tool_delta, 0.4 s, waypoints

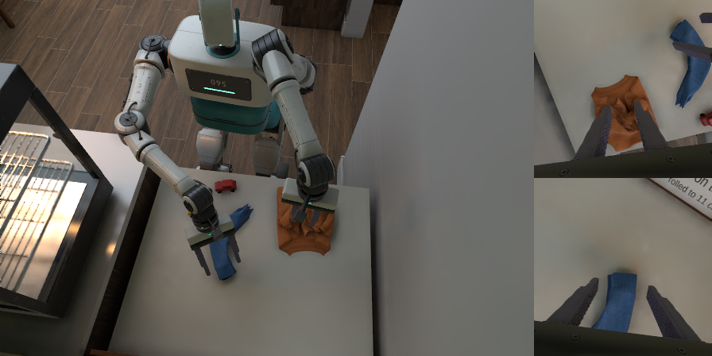R -119 1054 302, 18 90 -40, -91 0 -40, 85. L 114 897 383, 0 100 0, -97 0 24, 40. Base. Camera 1829, 1 87 50, 100 -1 0

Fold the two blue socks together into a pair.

R494497524499500500494 L500500500500500500500 B500500500
